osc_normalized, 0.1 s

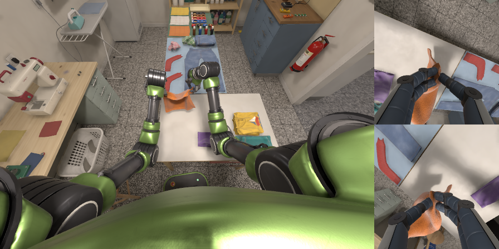R 646 -128 1109, 17 4 -99, -76 -63 -16, 2, tips 0 -15 145, 12 3 146, -12 4 147. L 649 56 1107, 17 -5 -98, 98 15 16, 0, tips 0 11 145, 12 -6 146, -12 -5 146. Base. Head -9 63. Camera 97 -10 1716, 45 -7 -89, -15 -99 0

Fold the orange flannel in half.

[0.002, 0.006, 0.055, 0.000, 0.000, 0.000, 1.00, 0.000, 0.000, 0.000, 0.000, 0.000, 0.000, 0.000, 0.000, 0.000, 0.000, 0.000, 0.056, 0.000, 0.000, 0.000, 1.00, 0.000, 0.000, 0.000, 0.000, 0.000, 0.000, 0.000, 0.000, 0.000, 0.000, 0.000, 0.000, 0.000, 0.000]
